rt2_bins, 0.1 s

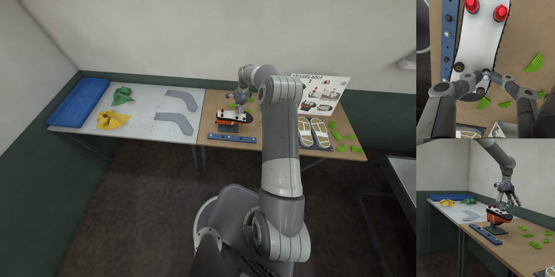R 689 305 177, 0 0 -100, 84 54 0, 12, tips 0 -18 176, 30 126 155, 0 18 176, -30 126 155. Camera -1 187 935, 44 23 -87, 45 -89 0

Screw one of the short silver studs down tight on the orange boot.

0 128 128 128 128 128 87 255 128 128 128 128 128 128 128 128 128 128 128 128
